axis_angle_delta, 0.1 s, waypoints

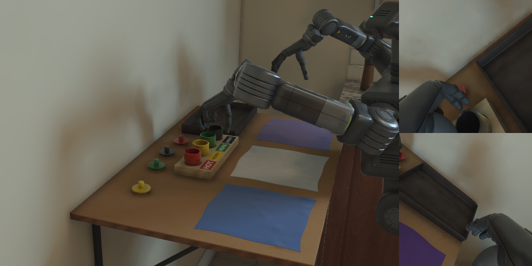R 454 -196 1083, 0 0 -100, 97 22 0, 96, tips 15 -12 123, 21 106 124, 4 106 125, -13 107 122, -28 104 102. L 560 153 964, 0 0 -100, -98 -22 0, 66, tips 15 -6 125, 24 -88 126, 7 -87 125, -10 -41 65, -21 -40 59. Base. Camera -210 1457 1531, 50 -79 -36, -84 -54 1

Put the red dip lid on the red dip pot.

right position: 0.0 0.0 0.0; rotation: -0.18 -0.12 -0.98 0.6
left position: 0.8 0.5 3.0; gripper: 6.2; thumb: 0.0 -0.1 0.0; index: 0.0 0.1 0.0; middle: 0.0 0.1 0.0; ring: 0.0 0.0 0.0; little: 0.0 0.0 -0.1
